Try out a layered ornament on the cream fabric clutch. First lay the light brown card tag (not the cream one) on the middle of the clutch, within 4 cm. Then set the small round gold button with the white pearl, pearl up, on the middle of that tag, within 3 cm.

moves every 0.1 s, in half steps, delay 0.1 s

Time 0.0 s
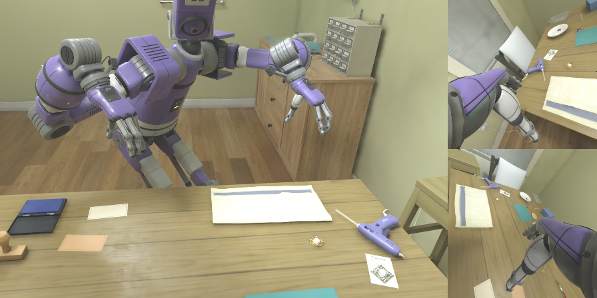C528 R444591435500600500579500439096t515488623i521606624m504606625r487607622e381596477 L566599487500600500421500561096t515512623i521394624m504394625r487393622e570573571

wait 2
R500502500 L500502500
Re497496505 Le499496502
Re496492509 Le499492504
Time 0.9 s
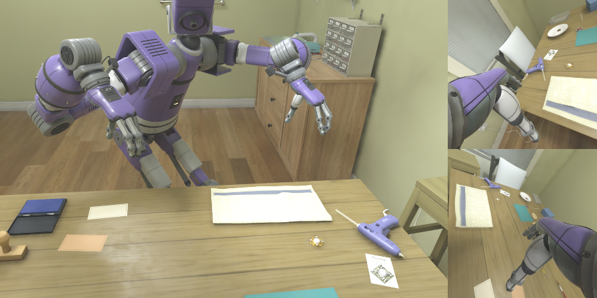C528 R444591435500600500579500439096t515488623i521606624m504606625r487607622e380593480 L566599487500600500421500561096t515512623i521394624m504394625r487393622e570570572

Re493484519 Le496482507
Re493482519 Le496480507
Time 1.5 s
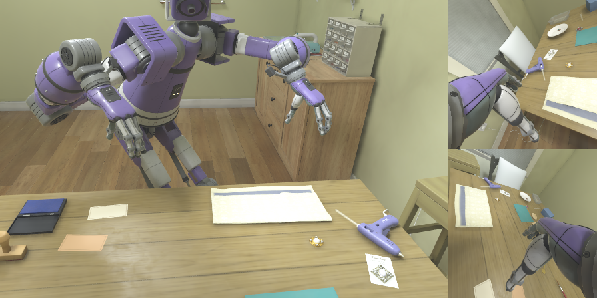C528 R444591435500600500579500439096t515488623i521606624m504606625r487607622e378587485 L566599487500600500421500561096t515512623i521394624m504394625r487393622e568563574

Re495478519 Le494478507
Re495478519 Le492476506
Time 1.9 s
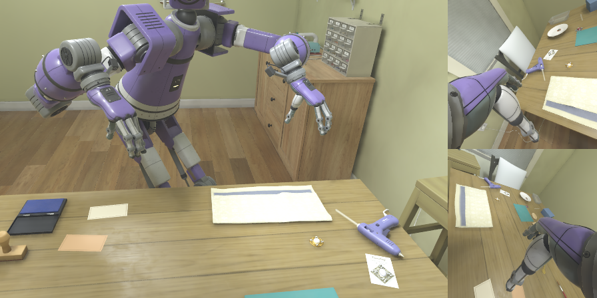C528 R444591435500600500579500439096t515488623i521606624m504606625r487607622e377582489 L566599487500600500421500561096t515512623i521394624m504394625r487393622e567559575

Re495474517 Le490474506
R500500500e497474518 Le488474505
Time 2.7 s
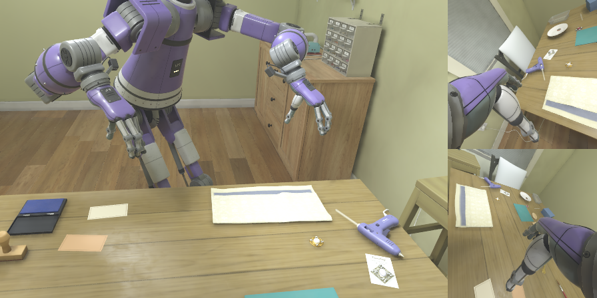C528 R444591435500600500579500439096t515488623i521606624m504606625r487607622e376574494 L566599487500600500421500561096t515512623i521394624m504394625r487393622e563550576

hold
hold
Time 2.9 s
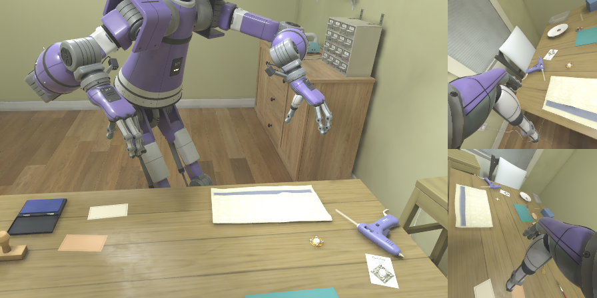C528 R444591435500600500579500439096t515488623i521606624m504606625r487607622e376574494 L566599487500600500421500561096t515512623i521394624m504394625r487393622e563550576

hold
hold
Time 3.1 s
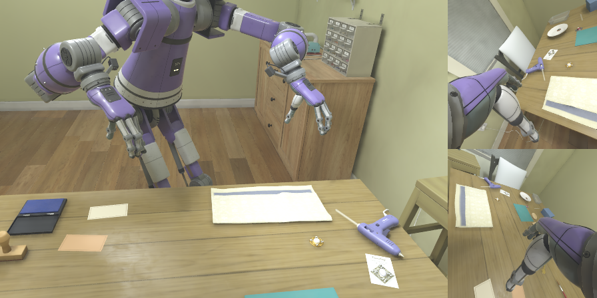C528 R444591435500600500579500439096t515488623i521606624m504606625r487607622e376574494 L566599487500600500421500561096t515512623i521394624m504394625r487393622e563550576

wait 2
Ri501500500r500487501
Ri502500500m501500500r500460494
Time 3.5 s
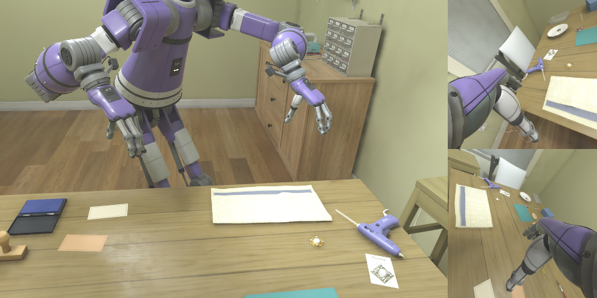C528 R444591435500600500579500439096t515488623i521606624m504606625r487604622e376574494 L566599487500600500421500561096t515512623i521394624m504394625r487393622e563550576

Ri502500500m502500500r502439468
Rm502500500r503449451
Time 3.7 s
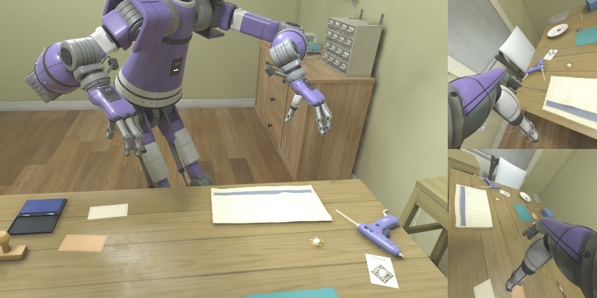C528 R444591435500600500579500439096t515488623i523605624m505606625r488552604e376574494 L566599487500600500421500561096t515512623i521394624m504394625r487393622e563550576

Rr503476453
hold
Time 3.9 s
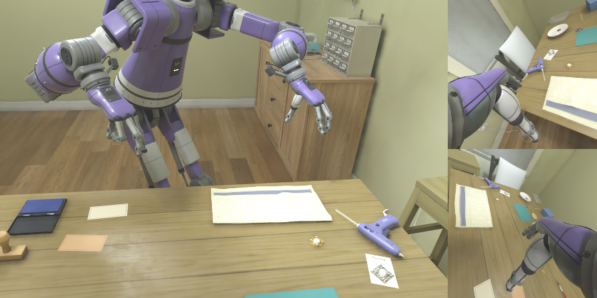C528 R444591435500600500579500439096t515488623i523606624m506606625r490540576e376574494 L566599487500600500421500561096t515512623i521394624m504394625r487393622e563550576

hold
R495508497500506500500t500501500i501497501m500499500r500500497 L507496514
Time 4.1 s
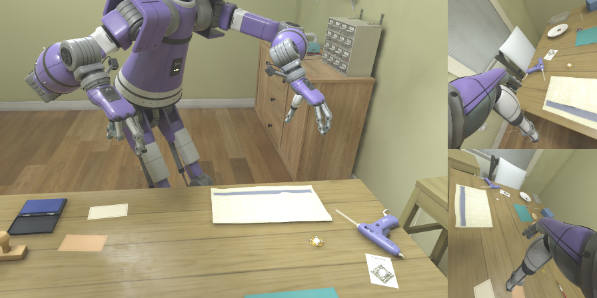C528 R444591435500600500579500439096t515488623i523605624m506606625r490540567e376574494 L566599487500600500421500561096t515512623i521394624m504394625r487393622e563550576

R487516493502514501500t500506501i501490501m500493500 L513492530
R478528488502522501500t500511501i500485501m500488500 L520486549
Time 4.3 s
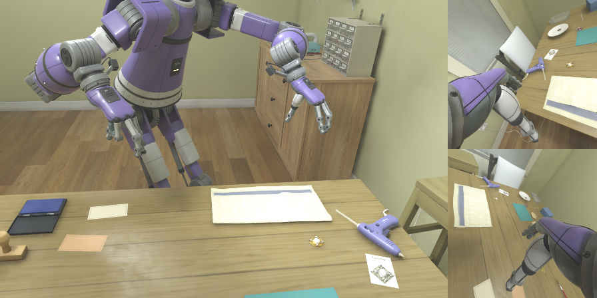C528 R442593434500600501575501434094t515492624i524598626m506602625r490540566e375575495 L568598491500600500421500561096t515512623i521394624m504394625r487393622e564550580

R473534485502528501500t500515501i500488500m500488500 L526484560
R470540482504532501500t500513500i500489500m500488500 L529482565
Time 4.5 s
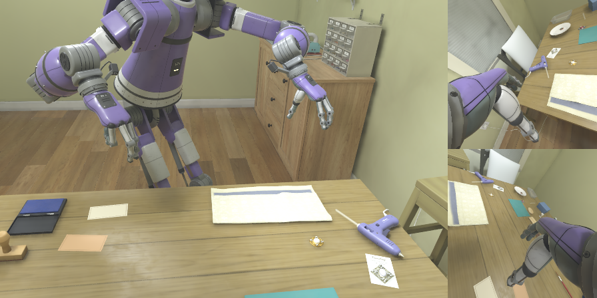C528 R440596433500600501570501428080t515499624i524591626m506595625r490540566e375576498 L570596496500600499421500561096t515512623i521394624m504394625r487393622e566549586

R468542479503536503500t500512500i500489500m500488500 L529482570e517484570
R468542479501536502500t500513500i500488500m500488500 L530482568
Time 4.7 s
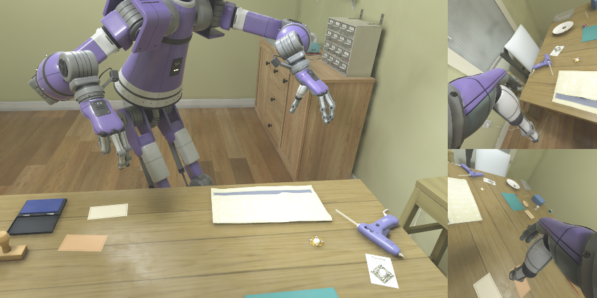C528 R436601430499600503557503418062t515508624i524583626m506586625r490540566e375578500 L574594505500600499421501561096t515512623i521394624m504394625r487393622e568548593

R468542479501536502500t500513500i500489500m500488500 L529482565
R469542477504534501500t500511500i500495500m500488500 L523486554
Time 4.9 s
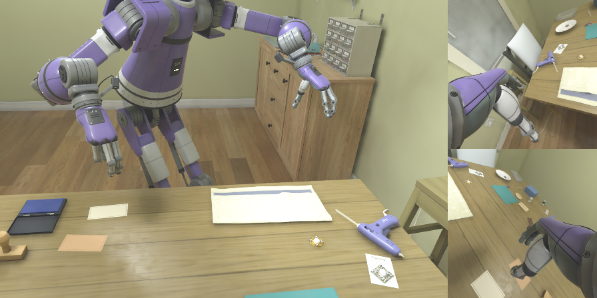C528 R433605429499600504549504413050t515514624i524577626m506581625r490540566e376580502 L576593510500600499421500561096t515512623i521394624m504394625r487393622e569547600

R469542477504534501500t500503500i500495500m500495500 L517488538
R471542476501534502500t500502500m500496500 L509494521
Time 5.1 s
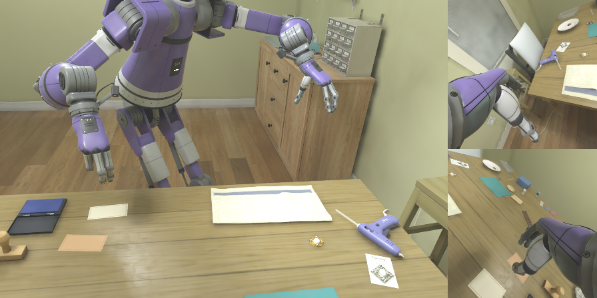C528 R430609426499600506537505407041t515519624i524575626m506574625r490540566e377581502 L578591514500600499421500561096t515512623i521394624m504394625r487393622e569546605

R471542478501534502500
R474540481502534501500t501511498i499494499m500493498r500500498
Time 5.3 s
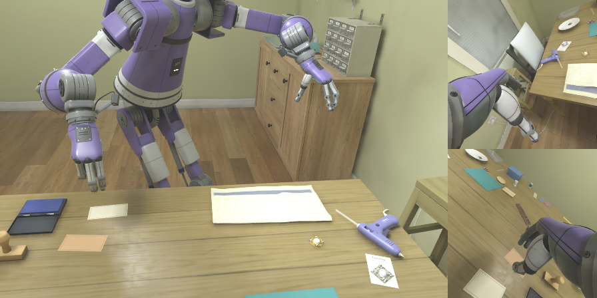C528 R427614424499600506525506403039t515519624i524573626m506573625r490540566e378583503 L578591515500600500421500561096t515512623i521394624m504394625r487393622e569546606

R480536482502534501500t500501500i500499500m500499500r499500500
R485532486503534503500t500508499i500496499m500496499r500500499
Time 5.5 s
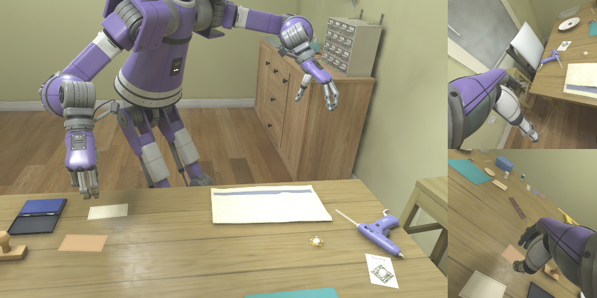C528 R424619422500600508510507401031t515524624i523570625m506571625r490540565e379585503 L578591515500600500421500561096t515512623i521394624m504394625r487393622e569546606

R489532487503532503500t499496501i500503500m500502501r500500501
R485544486501522502500i500502500
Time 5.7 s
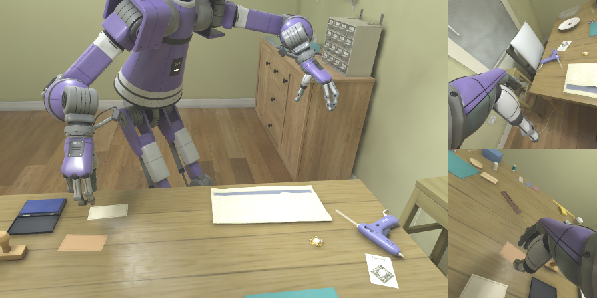C528 R423622420500600509499509400031t515524624i523570625m506570625r490540565e381586502 L578591515500600500421500561096t515512623i521394624m504394625r487393622e569546606

R481556487500510500500
R482568489
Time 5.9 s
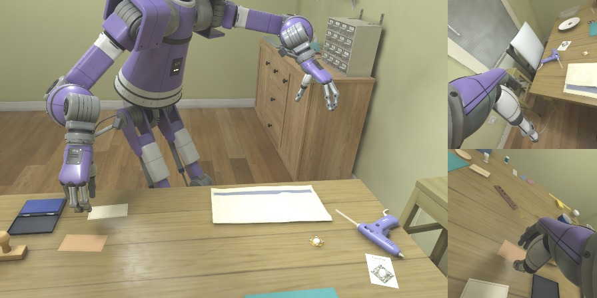C528 R421629419501600509497509400035t515521624i523572625m506572625r490540566e383588503 L578591515500600500421500561096t515512623i521394624m504394625r487393622e569546606

R487568493
R495560497
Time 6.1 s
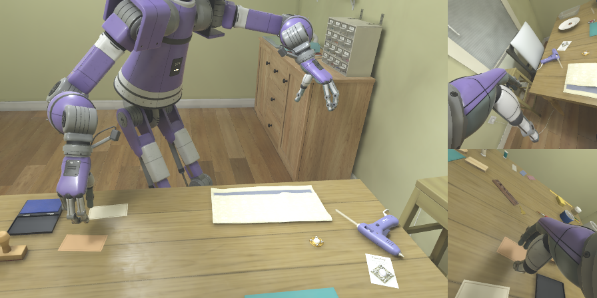C528 R420636418501600509497509400036t514521624i523572625m506572625r490540566e384590504 L578591515500600500421500561096t515512623i521394624m504394625r487393622e570546606

R497548497
R498528499
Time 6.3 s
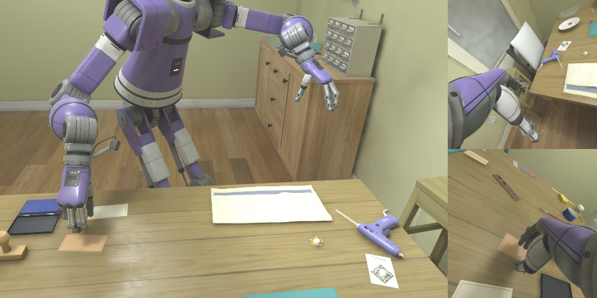C528 R420640418501600509497509400036t514521624i523572625m506572625r490540566e385591505 L578591515500600500421500561096t515512623i521394624m504394625r487393622e570546606

hold
hold
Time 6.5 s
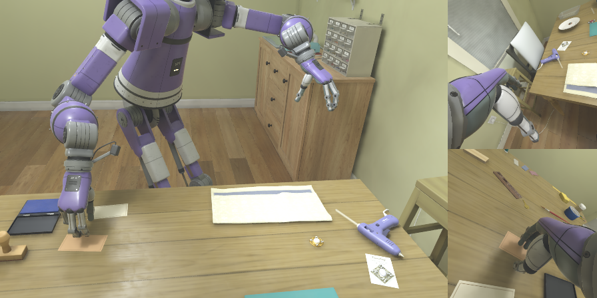C528 R420641418501600509497509400036t514521624i523572625m506572625r490540566e385591505 L578591515500600500421500561096t515512623i521394624m504394625r487393622e569546606

hold
R500512500
R500524500
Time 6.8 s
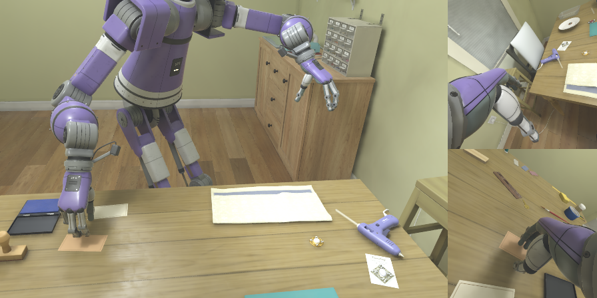C528 R420641418501600509497509400036t514521624i523572625m506572625r490540566e385591506 L578591515500600500421500561096t515512623i521394624m504394625r487393622e569546606

R499528502
R502522501
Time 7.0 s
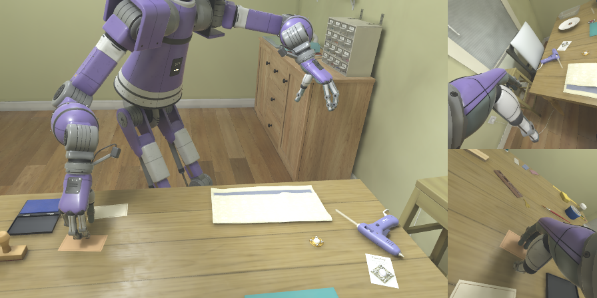C528 R419644418501600509497509400036t514521624i523572625m506572625r490540566e386592506 L578591515500600500421500561096t515512623i521394624m504394625r487393622e569546606

R509514504
R518506509
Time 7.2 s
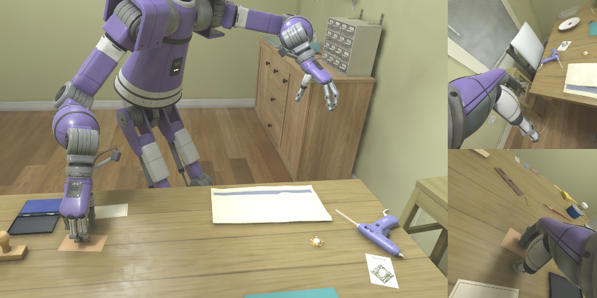C528 R420646418501600508497508400035t514521624i523571625m506571625r490540566e387593506 L578591515500600500421500561096t515512623i521394624m504394625r487393622e569546606

R537506518m500501500
R554504524502498501500i501501501
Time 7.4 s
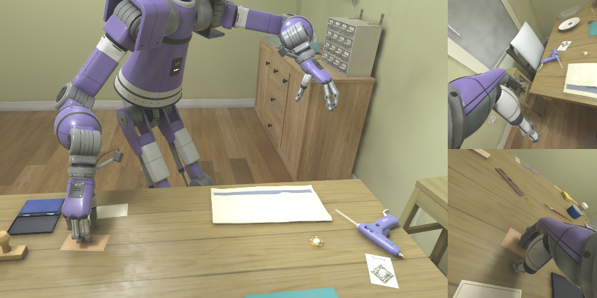C528 R422646419501600508497508400035t514521624i523571625m506571625r490540566e388594507 L578591515500600500421500561096t515512623i521394624m504394625r487393622e569546606

R570504533502496501500m501502501
R581504540502496501500i501502501
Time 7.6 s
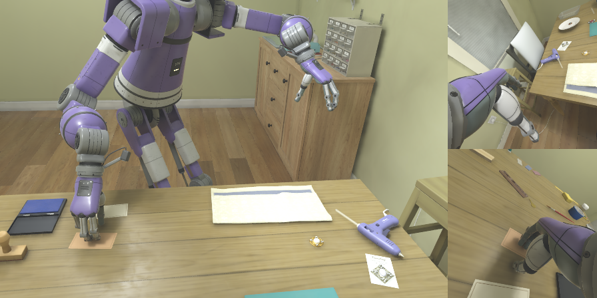C528 R428646422500600508498508400036t514521624i524572625m506572625r490540566e390596507 L578591515500600500421500561096t515512623i521394624m504394625r487393622e569546606

R585506541502496501500
R586506541502496501500m500499500e533520500
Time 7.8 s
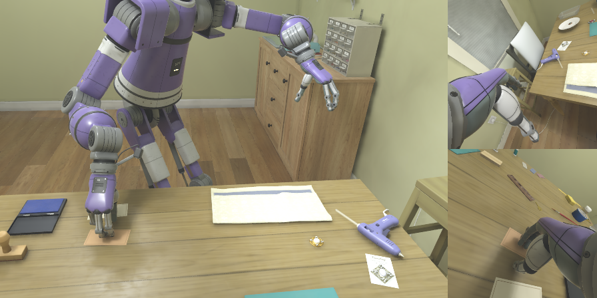C528 R437646426500600508499508400037t514521624i524572626m507573626r490540566e394598508 L578591515500600500421500561096t515512623i521394624m504394625r487393622e569546606

R585506545502496501500i500501500
R582506550502496499500
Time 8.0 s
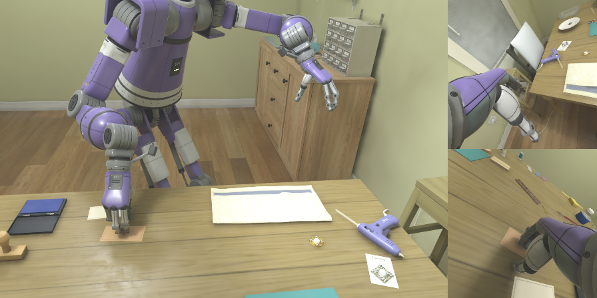C528 R447646431500600507500507400036t514521624i524572626m507572626r490540566e397600508 L578591515500600500421500561096t515512623i521394624m504394625r487393622e569546606

R573506560504494499500
R558506571
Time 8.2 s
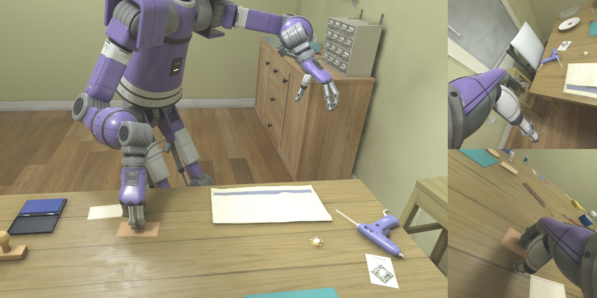C528 R455646436500600508502508400036t514521624i524573626m506572625r490540566e400602510 L578591515500600500421500561096t515512623i521394624m504394625r487393622e569546606

R544506586502496501500m500501500
R534506593502496501500
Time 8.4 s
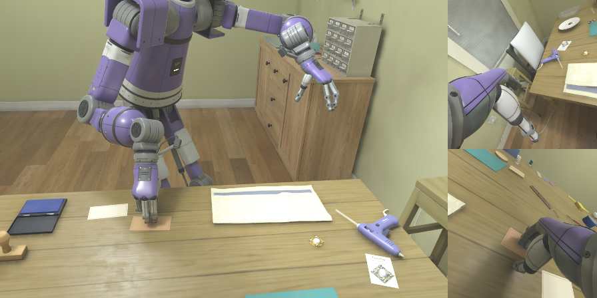C528 R459646442500600508503508400037t514521624i524573626m506572625r490540566e402604514 L578591515500600500421500561096t515512623i521394624m504394625r487393622e569546606

R527504594504496501500
R527504594504496501500i500499500
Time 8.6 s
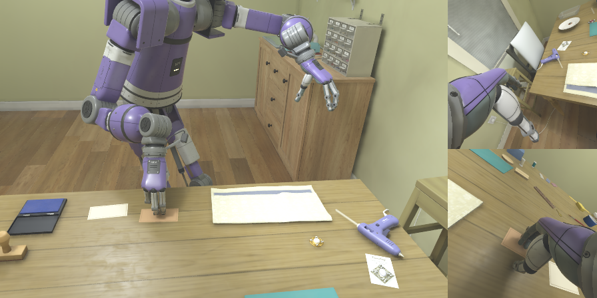C528 R463646454500600508505508400037t514521624i524574626m507573625r490540566e402605520 L578591515500600500421500561096t515512623i521394624m504394625r487393622e569546606

R526506591502496501500e496502548
R524504589502496501500
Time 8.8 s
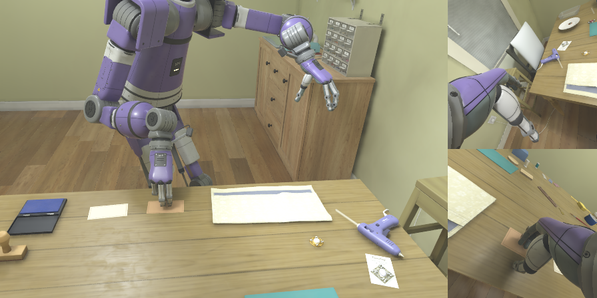C528 R465646461500600508506508400037t514521624i524574626m507573625r490540566e402606525 L578591515500600500421500561096t515512623i521394624m504394625r487393622e569546606

R522504582504496501500i500498500
R519504569504496501500i500498499
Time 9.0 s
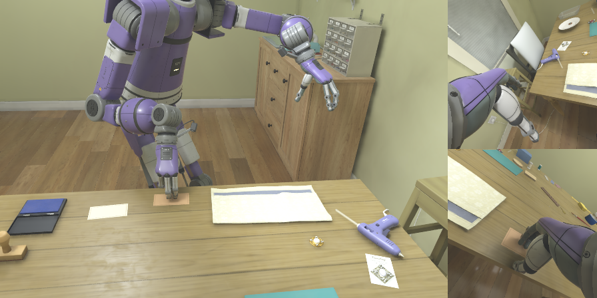C528 R469646471499600508507508401037t514521624i524573626m506573625r490540566e402606530 L578591515500600500421500561096t515512623i521394624m504394625r487393622e569546606

R514504551
R508504533502498501500
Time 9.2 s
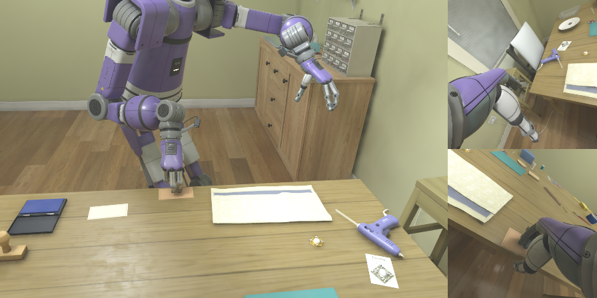C528 R470646476499600508508508401036t514521624i524572625m506573625r490540566e402606533 L578591515500600500421500561096t515512623i521394624m504394625r487393622e569546606

R504502517
Ri500501501
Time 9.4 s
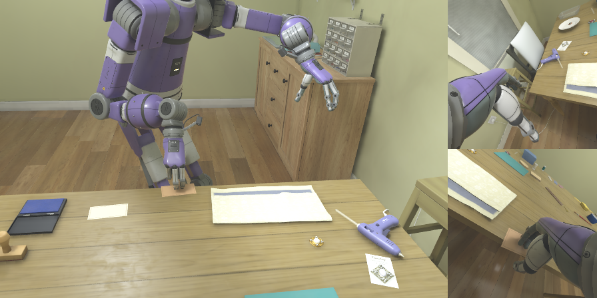C528 R471646479499600508509508401036t514521624i524571625m506572625r490540566e402606535 L578591515500600500421500561096t515512623i521394624m504394625r487393622e569546606

hold
hold
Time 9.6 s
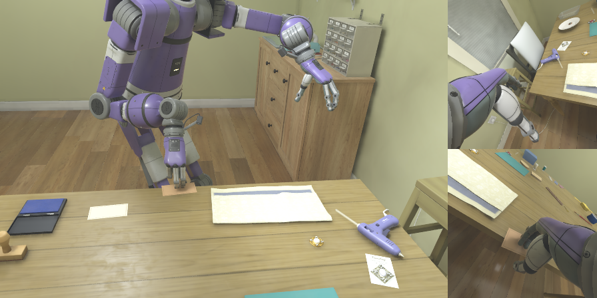C528 R471646479499600508509508401036t514521624i524572625m506573625r490540566e402606535 L578591515500600500421500561096t515512623i521394624m504394625r487393622e569546606

R499504504m500499500e494498492
R498502506500500500500e488496489
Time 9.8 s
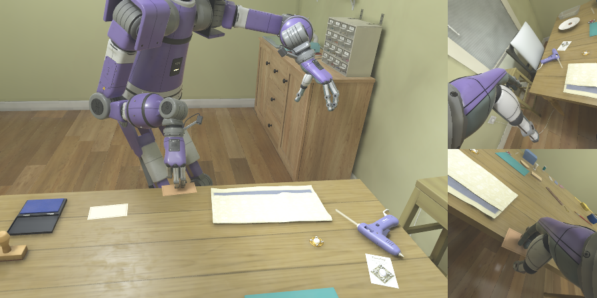C528 R471646479499600508509508401036t514521624i524572625m506573625r490540566e402606534 L578591515500600500421500561096t515512623i521394624m504394625r487393622e569546606

R498498508492500500500e485494500
R498492506482500497500e484492514
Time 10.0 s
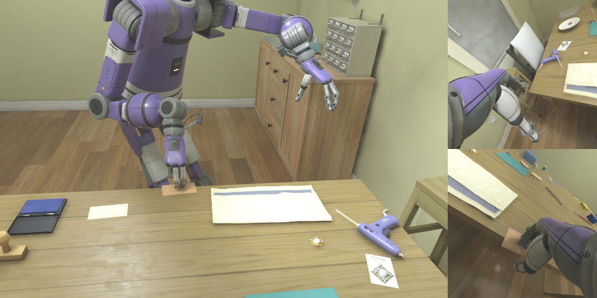C528 R471646480499600506509506401036t514521624i524573626m506572625r490540566e400605534 L578591515500600500421500561096t515512623i521394624m504394625r487393622e569546606

R500490506472496497500e477488523
R500490506470494496500m500501500e473484524
